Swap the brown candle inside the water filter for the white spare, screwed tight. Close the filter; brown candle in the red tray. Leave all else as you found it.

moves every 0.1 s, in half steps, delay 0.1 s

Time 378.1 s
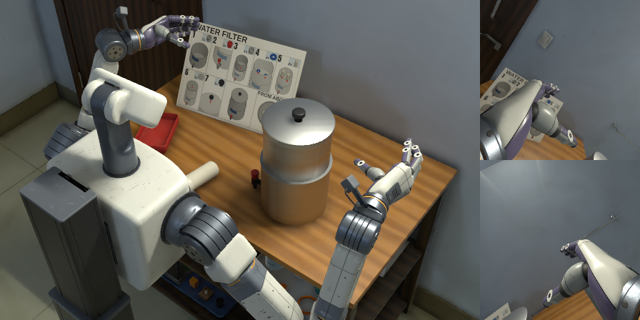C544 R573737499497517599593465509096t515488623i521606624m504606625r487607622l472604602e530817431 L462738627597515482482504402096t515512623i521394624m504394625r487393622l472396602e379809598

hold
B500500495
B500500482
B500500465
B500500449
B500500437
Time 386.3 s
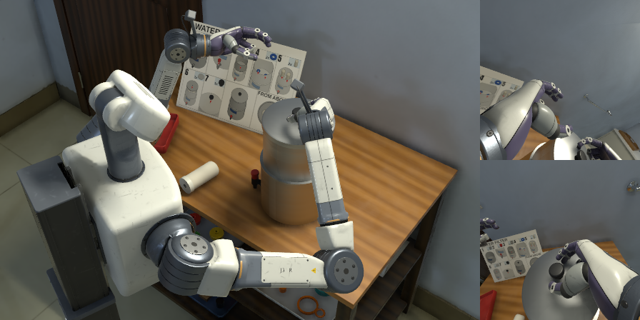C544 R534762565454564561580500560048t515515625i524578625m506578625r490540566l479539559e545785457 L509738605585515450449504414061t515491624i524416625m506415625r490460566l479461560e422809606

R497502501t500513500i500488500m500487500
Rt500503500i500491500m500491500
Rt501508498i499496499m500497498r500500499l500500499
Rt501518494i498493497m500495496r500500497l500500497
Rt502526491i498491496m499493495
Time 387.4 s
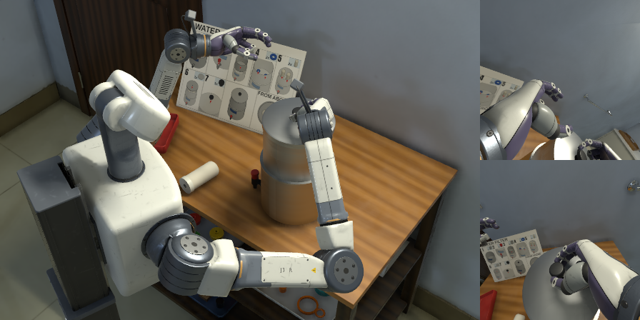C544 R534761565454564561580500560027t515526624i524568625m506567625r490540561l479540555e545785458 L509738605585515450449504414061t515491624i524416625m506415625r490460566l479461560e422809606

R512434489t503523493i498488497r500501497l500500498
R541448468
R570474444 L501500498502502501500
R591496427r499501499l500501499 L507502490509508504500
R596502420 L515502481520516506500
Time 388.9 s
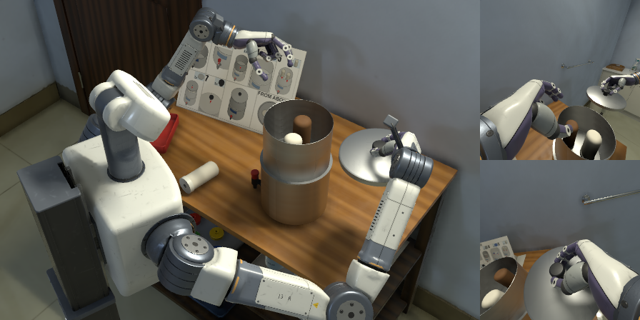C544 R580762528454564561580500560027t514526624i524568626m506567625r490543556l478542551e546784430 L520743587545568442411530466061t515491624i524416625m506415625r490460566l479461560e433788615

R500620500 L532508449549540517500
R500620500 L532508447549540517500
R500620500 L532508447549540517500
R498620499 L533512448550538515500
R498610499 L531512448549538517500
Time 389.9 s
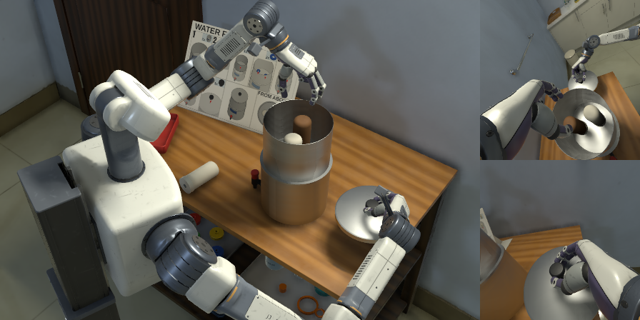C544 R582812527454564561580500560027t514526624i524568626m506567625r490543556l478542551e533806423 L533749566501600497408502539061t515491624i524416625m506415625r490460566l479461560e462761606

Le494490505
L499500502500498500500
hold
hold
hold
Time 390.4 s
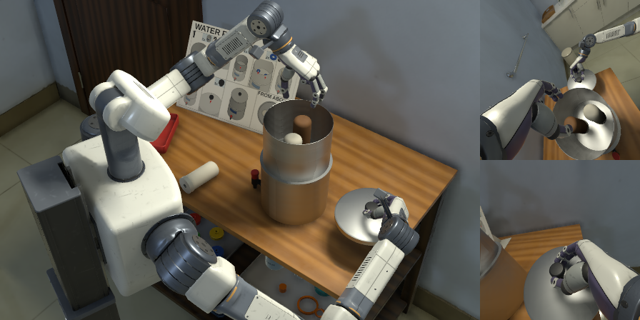C544 R581814527454564561580500560027t514526624i524568626m506567625r490543556l478542551e532807423 L534749566500600500409500542061t515491624i524416625m506415625r490460566l479461560e462757607

hold
L503518509500516500500t500497500i500502500m500502500
L508538520500534500500t500489499i500505500m500505499r500500498l500500498
Rt505523493i498487496l500500499 L513560533500554500500t500496500i500502500m500502500r500500499l500500499
R500500500 L515572542500566500500t501488499i499506500m500506499r500500498l500500498
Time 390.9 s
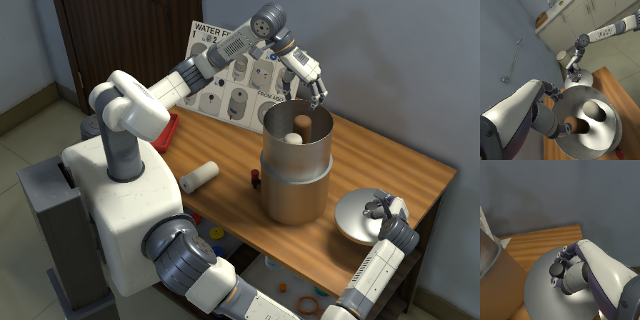C544 R581813527454564561580500560027t514526624i524568626m506567625r490543556l478542551e532807423 L534753568500600500416500554052t515485624i524419625m506418625r490460565l479461559e462760607

L515578539500572500500t500505500i500499500m500499500r500500501l500500501
L512578532500572500500t500505500m500499500
L508570520500564500500
L503560509500552500500
L501548503500534500500i500499500
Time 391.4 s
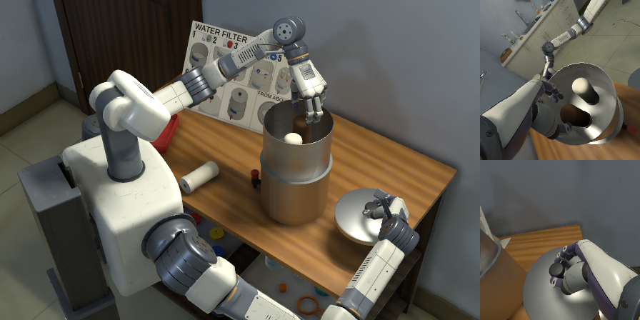C544 R581814527454564561580500560027t516525624i524568625m506566625r490543556l478541551e532807423 L537771575500600500455500590055t515488624i524418625m506418625r490460566l479461559e463768605

L498538499500518500500
L498524499500508500500
hold
hold
L500500500
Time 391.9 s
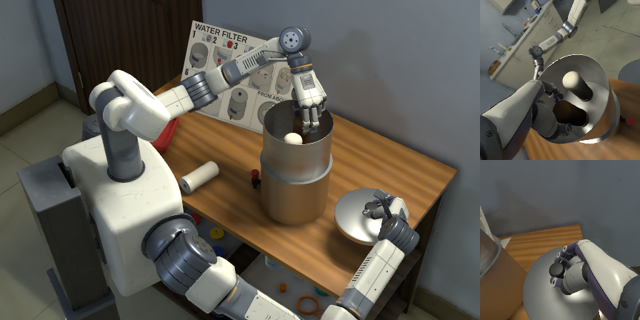C544 R581814527454564561580500560027t516525624i524568625m506566625r490543556l478541551e532807423 L537777575500600500467500594056t515489624i524418625m506418625r490460566l479461559e464771603

hold
Lt500488500i500512500m500512500
hold
Rt502523493m499491497 Lt500488500i500512500m500512500
Lt500494499i499500499m500500499
L500500500t501479495i499507498m500506497r500500497l500500498
Lt503466490i498513496m499512495
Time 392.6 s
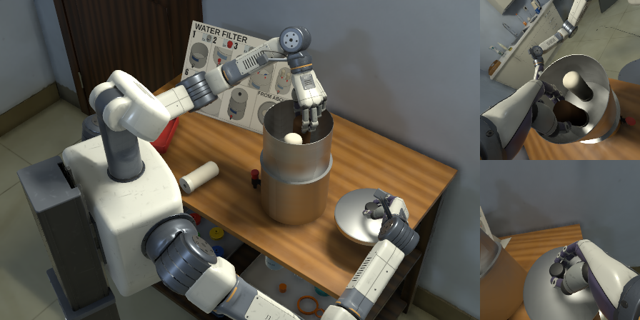C544 R581814527454564561580500560026t515526624i524568625m505566625r490543556l478541551e532807423 L537777575500600500467500594044t515484625i524425626m506425625r490460566l479461559e464771603

L500500500t503464489i498516496m499515495r500500497l501500497
L501502498t503463488i498520495m499518494r500500497
L501506498500496500500r500500497l501499498
L501508498500490500500r500500497l500500498
L501510498500482500500r500500497l500500498
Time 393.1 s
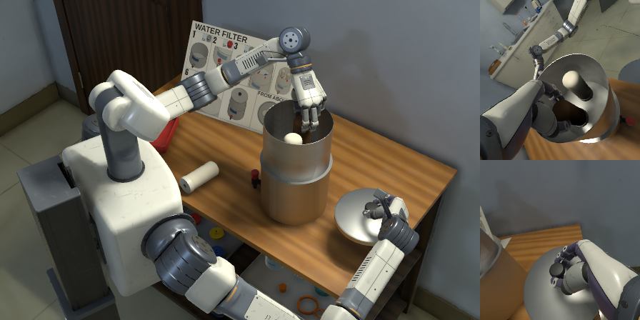C544 R581813527454564561580500560026t514526624i524568625m505566625r490543556l478541551e532807423 L537778576500600500466500594041t515482624i524426625m505426625r490460561l479460556e464772603

L501510498500474500500
L503510499500460500500t506463488i498518496r500499497l500499498
L504508501500446500500
L504508501500434500500t511462488l500499498
L503508502500426500500
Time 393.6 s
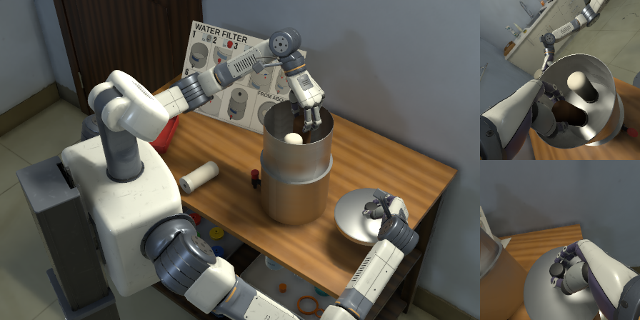C544 R581813527454564561580500560026t514526624i524568625m505566625r490543556l478541551e532807423 L537778575500600500441500580040t508482624i525428625m506426625r490459557l479459553e460774606

L503506502500420500500t514462488r499499499l500499498
L502504501500420500500
L502502501500424500500
L500500500500432500500t507462487i497518495r500498499
L499498497498446499500
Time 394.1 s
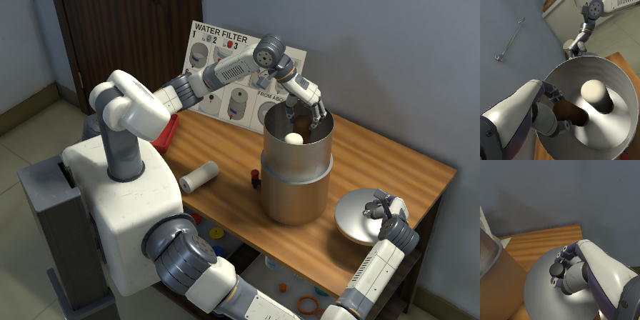C544 R581814527454564561580500560026t514526624i524568625m505566625r490543556l478541551e532807423 L537777576500600500405500532041t517482624i524426625m505427625r490458556l478458551e454776610

hold
hold
L499498497500498500500
Lt503463487i498520495m501516495
hold
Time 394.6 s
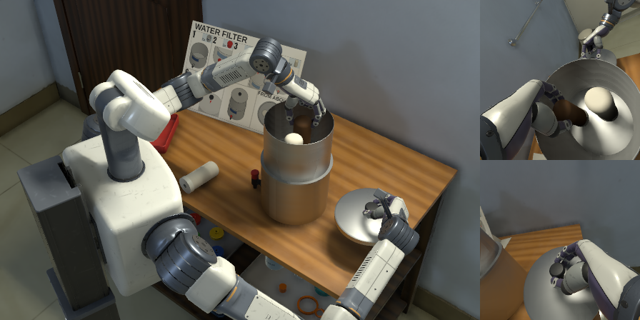C544 R581814527454564561580500560026t514526624i524568625m505566625r490543556l478541551e532807423 L537777576500600500401500515041t517482624i523426625m505427625r490457556l478458550e453776610

Lt502471492i498515497m501512496
Lt501490499i499505500m500505499
L498498499500502500500t500501500i500499500m499499500
L498500499500508500500t500503500i500497500m499497500
L498500499500518500500t500505500i500495500m499495500
L500500500500544500500t499507500i500492500m501492500r500502504l500501504
L500500500500572500500t499505500i500496500l500501503
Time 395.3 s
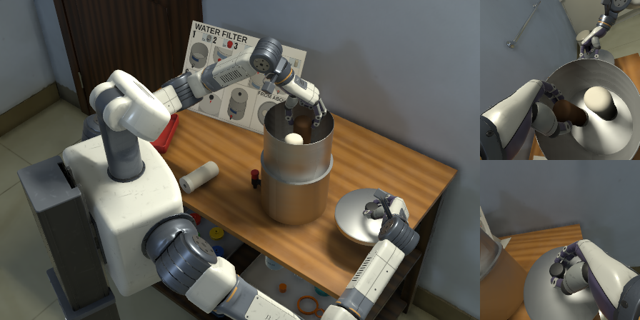C544 R581814527454564561580500560026t514526624i524568625m505566625r490543556l478541551e532807423 L537777575500600500402500519048t517485625i523422626m505423625r490457556l478458550e453776610

L501500503500596500500t499501500i500499500m501498500r500502507l501502506
L500500500500608500500t499499500r500501504l500501503
L500500500500610500500r500500504
L499498497500602500500t499499500r500500502l500500502
L500498500500566500500r500500502
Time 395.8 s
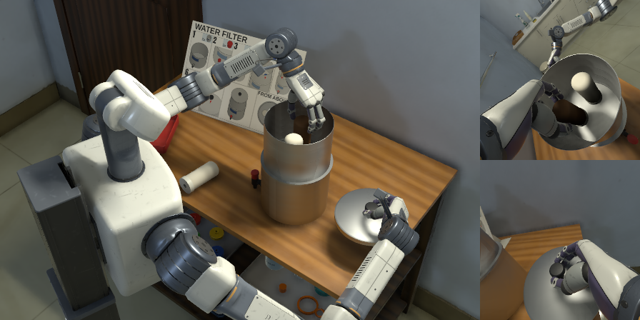C544 R581814527454564561580500560026t514526624i524568625m505566625r490543556l478541551e532807423 L537777575500600500440500580055t516489625i523418626m506418625r490459563l478460556e459774607

L500498500500532500500r500500502
Ll501500502
Lr500501501
Lr500501501
L500500500500498500500t500490500i500511500m501511500
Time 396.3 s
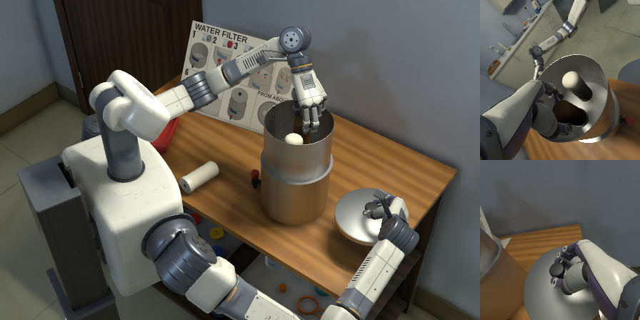C544 R581813527454564561580500560026t514526624i524568625m505566625r490543556l478541551e532807423 L537777575500600500467500594055t515488625i523418626m506418625r490460566l479461559e464771603

L500500500500496500500t500488500i500512500m501512500
L500500500500492500500t500489500i500512500m500512500
L499500502501486498500t500498499i500502499m500501499
L499502502500468500500t501492498i499504498m499503498r500500498l500500499
L501502503500440500500t502486497i499506498m500505497r500500497l500500497
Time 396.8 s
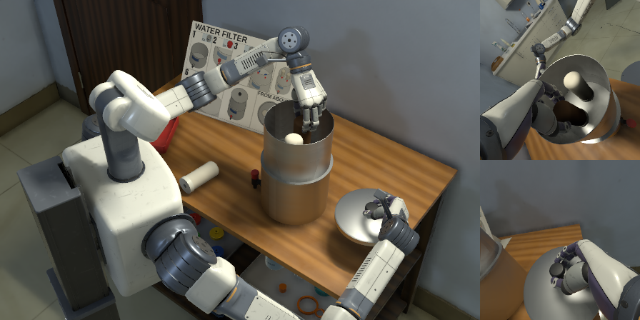C544 R581814527454564561580500560026t514526624i524568625m505566625r490543556l478541551e532807423 L537777575500600500461500592044t514484625i524425626m507425626r490460566l479460559e464772604

L499500502500412500500t502484498i499508499m500507498
L499500502501392498500t502485498i499509499r500500497
L499500502501388498500m499508499r500500497l501499498
L500500500498398499500m499508498l501499498
L500500500498422499500r500500497l501499498e486494510
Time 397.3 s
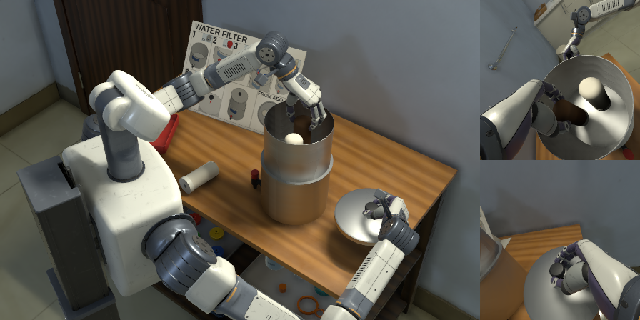C544 R581813527454564561580500560026t514526624i524568625m505566625r490543556l478541551e532807423 L537777575500600501409499540043t515482624i524425626m506425625r490460562l479460556e454776610

L500500500498456499500l500500498
Lr500499497l500500498
hold
Lr500499498l500499498
Lt501488498i499507499m500506499
L500500500500504500500t500496500i500503500m500502500r499500500l501500500
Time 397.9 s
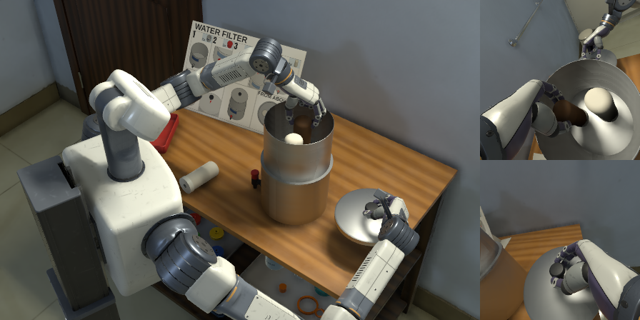C544 R581814527454564561580500560026t514526624i524568625m505566625r490543556l478541551e532807423 L537777575500600500401500514043t515482624i524425626m506425625r490459558l479459552e453775611

L500500500500510500500t500501500i500499500m500499500r500500501l500501501
L500500500500538500500t500503500i500497500m500497500
L500500500502572501500t500504500i500495500m500495500
L499500502500600500500t499505500i500494500m500494500r500500502l501501502
L500500500500612500500t500503500i500496500m500496500l501502503
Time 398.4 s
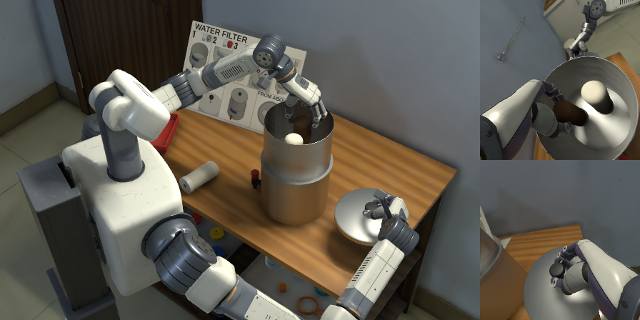C544 R581813527454564561580500560026t514526624i524568625m505566625r490543556l478541551e532807423 L537777575500600501410499543050t515486625i524421626m506421625r490459558l478460553e453775610

L500500500498614499500t500501500m500499500r500501506l500501505
L501498498500604500500
L499500497500572500500
L499498497500534500500r500500502l501500502
hold
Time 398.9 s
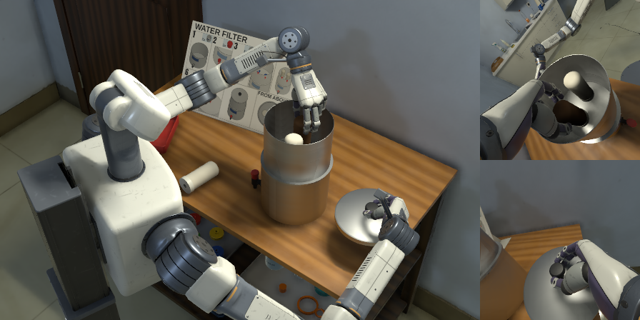C544 R582814527454564561580500560026t514526624i524568625m505566625r490543556l478541551e532807423 L537777575500600500465500594055t515488625i524418626m506419625r491460564l478461558e463771604

L499498502
hold
Lt500492500i500508500m500509500r500500501
L500500500500498500500t500488500i500512500m500512500
Ri498486496m501492497 L499500502500494500500t500488500i499513500m500512500
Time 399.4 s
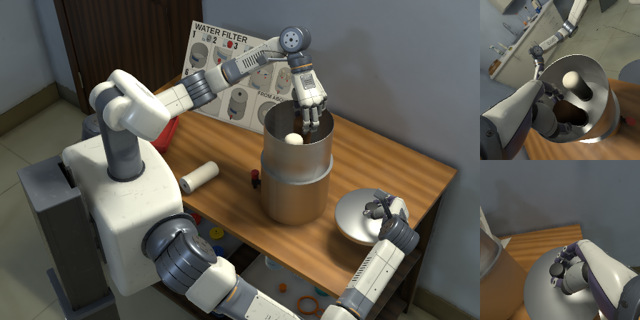C544 R581814527454564561580500560026t514526624i524568625m505566625r490543556l478541551e532807423 L537777575500600500466500594047t515485625i524422626m506423626r491460566l479461559e464770604

L499500502500486500500t500500499i499502499m500501499
L499502502500474500500t500494499i499503499m500503498r499499499
L499502502500446500500t501488497i499506498m500506497r500500497l500500498
L499500502500416500500t502484498i499508499m500508498l500500497
L499500502500394500500r500500497
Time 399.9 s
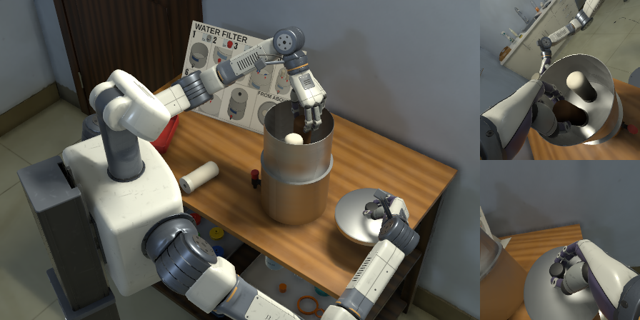C544 R581814527454564561580500560026t514526624i524568625m506566625r490543556l478541551e532807423 L537777575500600500445500583043t515483624i524426626m506425625r490460565l479461558e461772606

L499500502501388498500r500500497l501500497
L500500500501394498500r500500497
L500500500501414498500r500500497l501499498
L500500500498448499500r500500497l500500498
hold
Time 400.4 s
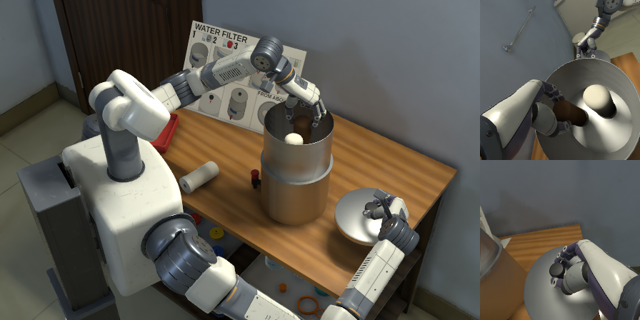C544 R581813527454564561580500560026t514526624i524568625m506566625r490543556l478541551e532807423 L537777575500600501402500519042t515482625i524425626m506425625r491460560l480461554e453775611

Lr500499497l500500498
hold
Lt502487498
L500500500500502500500t501494499i500503499m500503499r500500501
L500500500500508500500t500501500i500499500m500499500r500501501l500500501
L500500500502532501500t500503500i500497500m500497500
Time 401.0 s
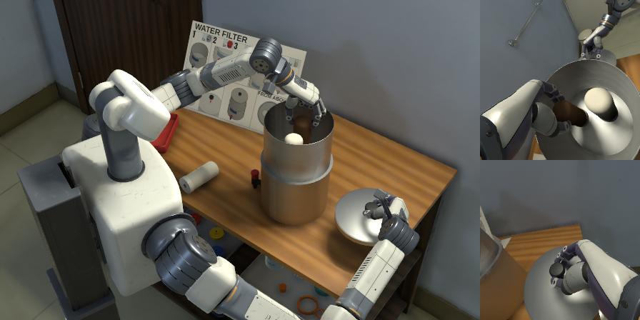C544 R581814527454564561580500560026t514526624i524568625m506566625r490543556l478541551e532807423 L537777575500600500401500515043t515483625i524425626m506425625r491460558l479460552e453775611

L500500500502564501500t500504500i500495500m500495500
L500500500500594500500t499506500i500493500m500494500r500500502l500500502
L499500502498610499500t500503500i500495500r500500503l501501503
L500500500498614499500t500501500i499498500m500498500r500501504l500501505
L500498500500610500500r499500502
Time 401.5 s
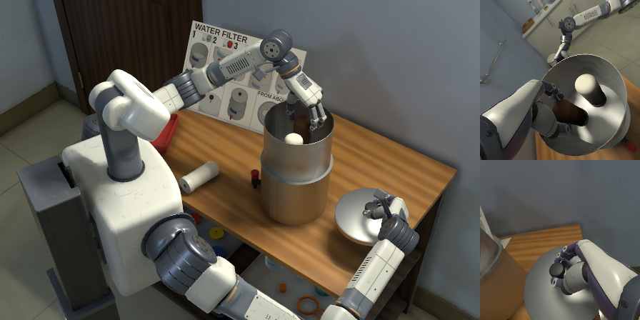C544 R581813527454564561580500560026t514526624i524568625m506566625r490543556l478541551e532807423 L537777575500600500429500570056t515489625i524418626m506418625r491460561l479461555e455774609

L499498497500580500500r499499504
L499498497500540500500i500501500l500500501
Lr500499503l500499501
Rt505523493 L499500502
L499500502500500500500r500500501
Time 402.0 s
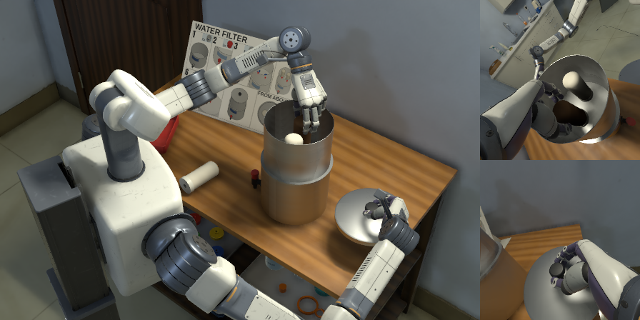C544 R581813527454564561580500560026t514526624i524568625m506566625r490543556l478541551e532807423 L537777575500600500466500594055t515488625i524419626m506418625r490460565l478461559e464770604

Ll501500501
hold
L500500500t500494500i500506500m500506500
L500500500500498500500t500488500i500512500m500512500
L500500500500494500500t500488500i500512500m500512500
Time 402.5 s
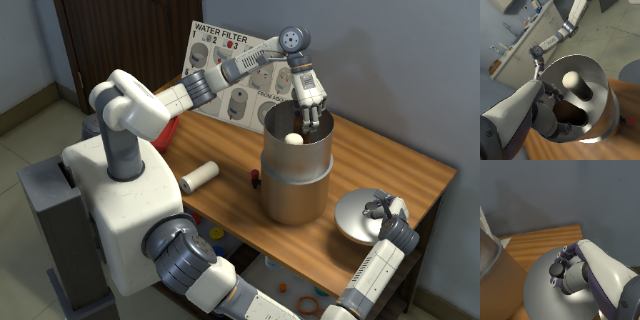C544 R581814527454564561580500560027t515525624i524568625m506566625r490543556l478541551e532807423 L537777575500600500466500594049t515486625i524422626m506421626r490460566l479461560e464770604

L500500500500488500500t500500499i500502500m500501500
L499500502500478500500t500494499i499502499m500501499r500500499l500500499
L499502502500452500500t501488498i499505499m500504498r500500497l500500497
L501500503500422500500t502484497i499507498m500507497
L499500502500398500500t502485498m500507498r500500497
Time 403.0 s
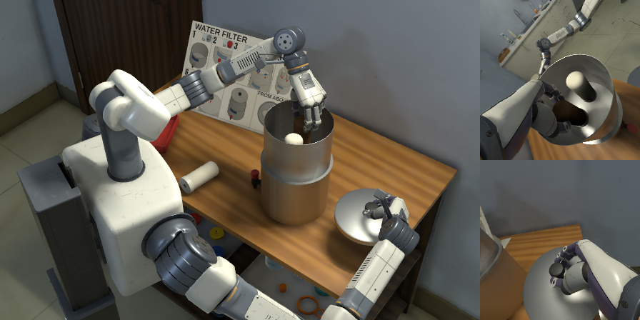C544 R581814527454564561580500560027t515525624i524568625m506566625r490543556l478541551e532807423 L537777575500600500447500585044t514483624i524425626m506424626r490460564l479461558e461772606

L500500500500388500500t502484497i499509498m500508498r500500497l501499497
L500500500501394498500
Rt503523493 L500498500501408498500t502485498r500500497
L500498500500442500500r500500497l500500498
L500498500498474499500
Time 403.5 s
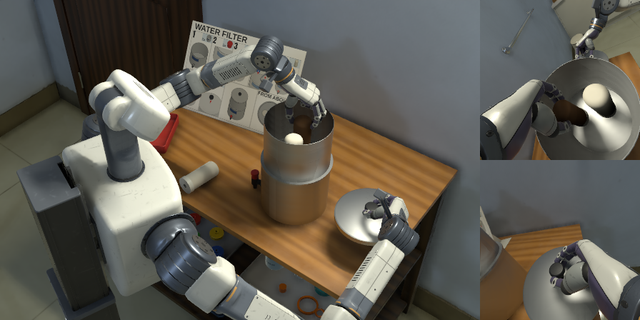C544 R581813527454564561580500560027t515525624i524568625m506566625r490543556l478541551e532807423 L537777575500600501402500520043t515482624i524425625m507425625r490460560l479460554e452774611

Lr500499497l500500498
hold
L500500500500500500500
L500500500500502500500t501492499i499505499m500504499
L500500500500506500500t499500500i500500501m500501500r500501501l500500501
L500500500500526500500t500502500i500498500m500498500
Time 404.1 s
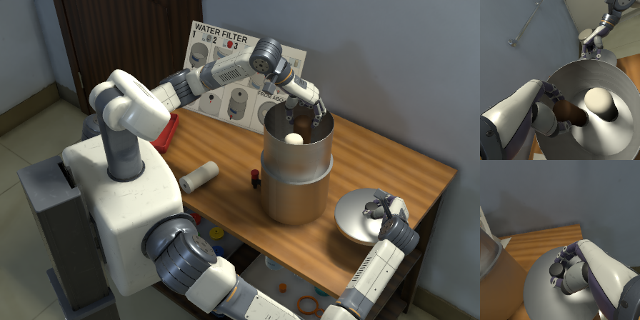C544 R581814527454564561580500560027t515525624i524568625m506566625r490543556l478541551e532807423 L537777575500600500401500515043t515483624i524425625m507425625r490459557l479460552e452774611

L500500500500558500500t500504500i500496500m500496500
L500500500500588500500t500505500i500494500m500494500r500500502l500500502
L499500502500608500500t500504500i500495500l500500503
L500500500500614500500t500502500m500498500r500499504l500500503
L501500498500612500500t500499500i499500500r500500504l500500503
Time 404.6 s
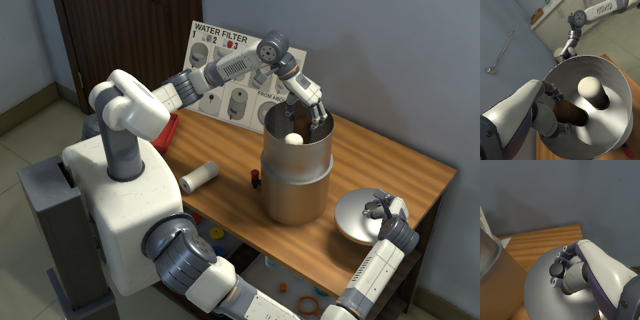C544 R581813527454564561580500560027t515525624i524568625m506566625r490543556l478541551e532807423 L537777575500600500420500560054t515488625i524419626m507419626r490460559l478460554e455774610

L499498497500586500500t500499500r500501503
L498498499500548500500r500501503l500500502
hold
L499500502500502500500r500499502l501501502
hold
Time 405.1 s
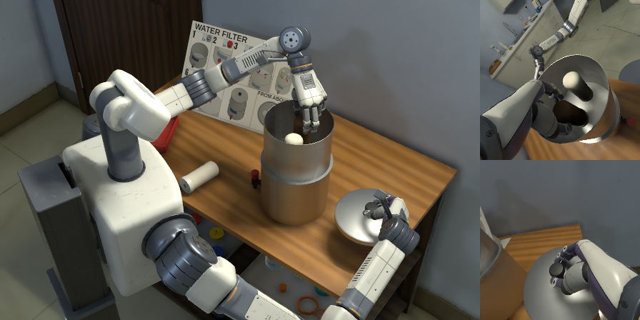C544 R582814527454564561580500560027t515525624i524568625m506566625r490543556l478541551e532807423 L537777575500600500466500594054t515488625i523419626m507419626r490461564l478460558e464770604

hold
L500500500500498500500t500494500i500506500m500506500
L500500500500496500500t500488500i500512500m500512500
L499500502500488500500i500512500m500512500
L500500500500478500500t500499499i500501499m500500499
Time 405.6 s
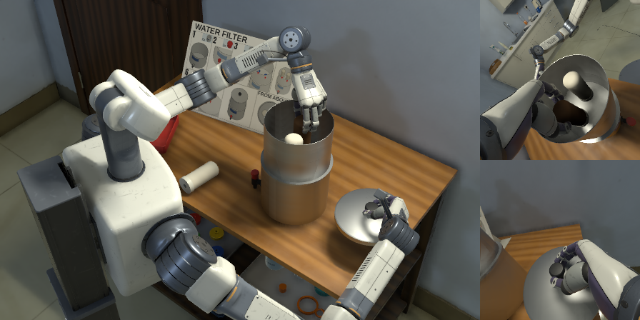C544 R581814527454564561580500560027t515525624i524568625m506566625r490543556l478541551e532807423 L537777575500600500465500594045t515484625i524424626m507424626r491460566l479461559e463770604

L499500502500450500500t501492498i499501498m499501498r499500499l500500499
L499500502500422500500t503486497i499504498m499503497r500500497l500500497
L499500502500398500500t503485498m499505498l501500497e446510536
L498498499501388498500t502486498i499508499m500507499r500500497
L498498499501394498500i499509499r500500497l501499498
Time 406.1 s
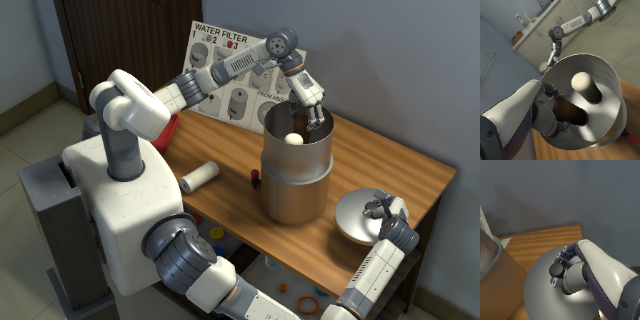C544 R581814527454564561580500560027t515525624i524568625m506566625r490543556l478541551e532807423 L537777576499600500428499569043t515482624i524424625m506424625r490460563l479461557e456773609

L499498497498408499500l500500498
L501498498498442499500r500500497l500500498
Lr500500497l500500498
Rt502523493
Lt503486498r500499498l500499498
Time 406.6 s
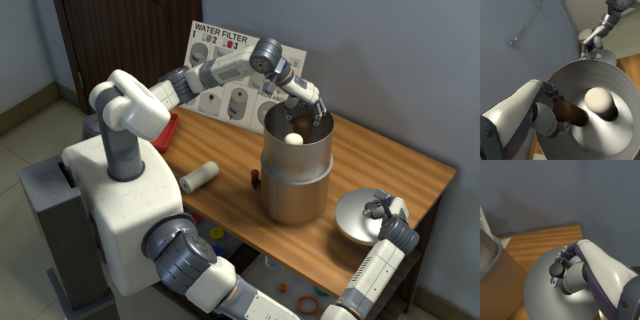C544 R581814527454564561580500560027t515525624i524568625m506566625r490543556l478541551e532807423 L537777575500600500401500514043t514483624i524425625m506425625r491460559l479461554e452772612

hold
L500498500500502500500t502491499i499504499m500504499
L500500500500504500500t500498500i500501500m500501500r500501501l500501501
L498500499500520500500t500502500i500498500m500498500
L498500499500552500500t500503500i500496500m500496500
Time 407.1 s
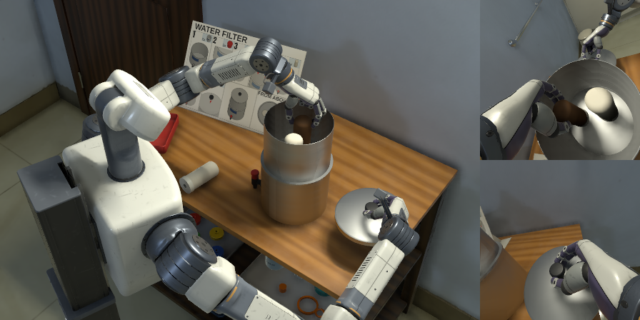C544 R581814527454564561580500560026t514526624i524568625m506566625r490543556l478541551e532807423 L537777575500600500401500516044t514483624i524424625m506425625r491459558l479460552e452772612

L498500499499584502500t500504500i500495500m500495500
L500500500499606502500
L500500500500614500500r500500503l500500503
L501500498500612500500m500499500
Rt505523493i498486495m500492497 L501498498498592499500l501501503
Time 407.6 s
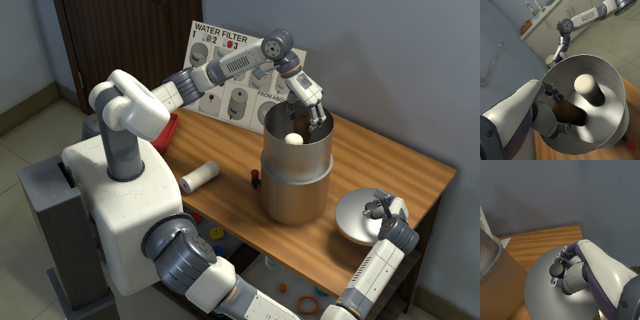C544 R581814527454564561580500560026t514526624i524568625m506566625r490543556l478541551e532807423 L537777575499600500430499572054t514488624i524419625m506419625r491460559l478461554e456772609

L500498500498556499500r500500502l501501502
Lt501500500r500500502l500500502
Ll500500502
Lr499500502
Lt500497500i500502500m500502500r499499503l500500502
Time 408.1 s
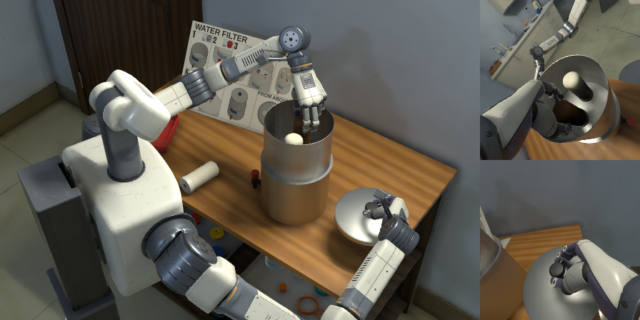C544 R581814527454564561580500560026t515525624i524568625m506566625r490543556l478541551e532807423 L537777575500600499467501594054t515488624i524419625m506419625r491460563l479461558e463769605

Lt500488500i500512500m500512500
L500500500502496501500t500488500
L500500500502490501500t500496500i500504500m500504500
L500502500500484500500t501496499i499499500m500499499r500500499l501499499
L499502502500460500500t502489498i499501499m500502498r500500497l501500497
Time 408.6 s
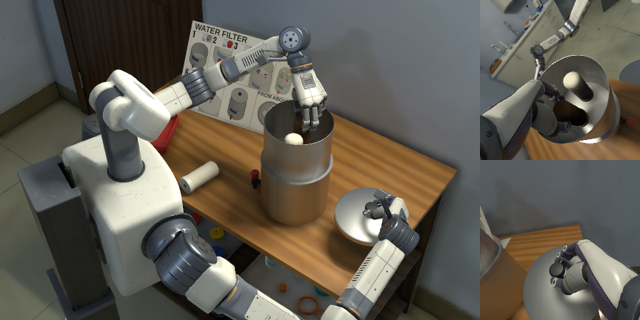C544 R581814527454564561580500560026t515525624i524568625m506566625r490543556l478541551e532807423 L537777575500600500464500593044t514484625i524425626m506425626r490460566l478461560e463769605

L499502502500432500500t502485497i499504499m500505498
L500500500500404500500t502487498r500500497l501500497
L500500500501388498500t501486498i499509499m500509498r500500497l501500497
L500500500501388498500
L501498498499402497500r500500497l500500498
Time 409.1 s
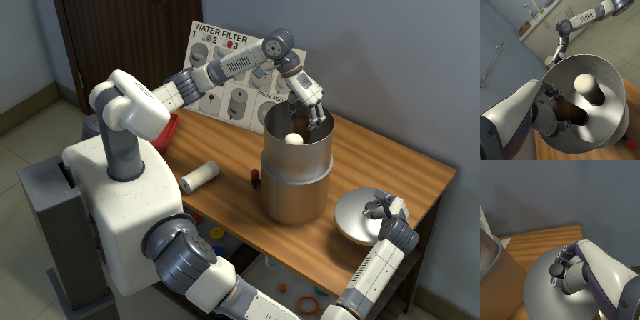C544 R581813527454564561580500560026t515525624i524568625m506566625r490543556l478541551e532807423 L537777576499600500419499559043t515482624i524424625m506424625r490460562l479461556e454773610

L501498498498432499500r500499497l500500498
L500500500498466499500
Lt502485497m500507498r500499497l500499498
hold
hold
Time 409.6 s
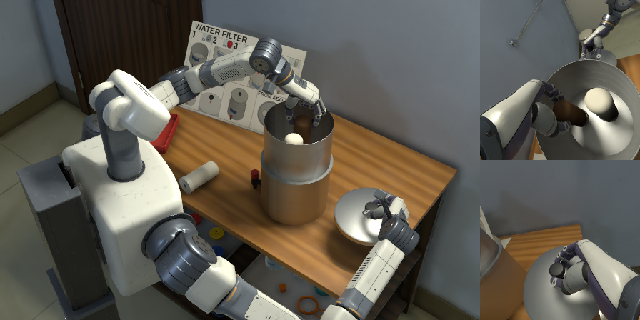C544 R581814527454564561580500560026t515525624i524568625m506566625r490543556l478541551e532807423 L537777575500600500401500514043t515482624i524425626m506425625r490459558l479461553e452772612

L500500500500504500500t501490499i499505499m500505499
L500500500500512500500t500498500i500501500m500501500r500500501
L500500500500542500500t500502500i500498500m500498500l500500501
L500500500502574501500t499503500i500496500m500496500
L500500500500602500500t499505500i500494500m500494500r500500501
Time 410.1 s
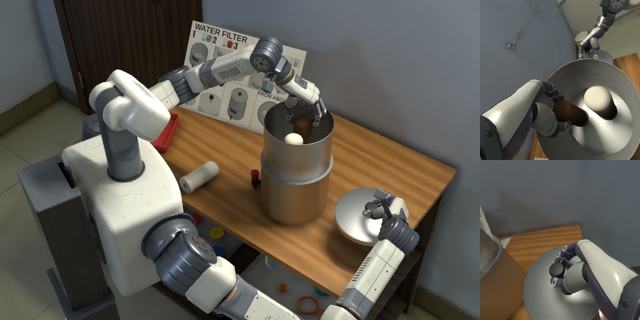C544 R581814527454564561580500560026t515525624i524568625m506566625r490543556l478541551e532807423 L537777575500600500403500524045t515484624i524424626m506424625r490459558l478460552e452772612

L500500500500614500500r500500502l501501502
L501500498498614499500t500502500i500498500l501502503
L499498497500602500500r500501506l500501505
L498498499500566500500l500500504
hold
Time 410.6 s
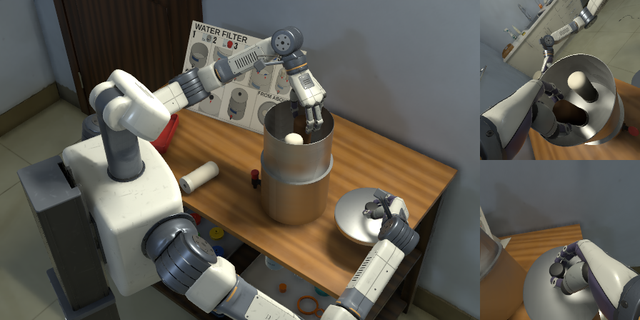C544 R581814527454564561580500560026t515525624i524568625m506566625r490543556l478541551e532807423 L537777575500600500454500589055t514488624i524419626m506418625r490459561l479462556e461770607

L499500502500506500500r500500502l501500502
hold
Lr500500501l500500501
Lt500490500i500510500m500510500
L500500500500498500500t500488500i500512500m500512500
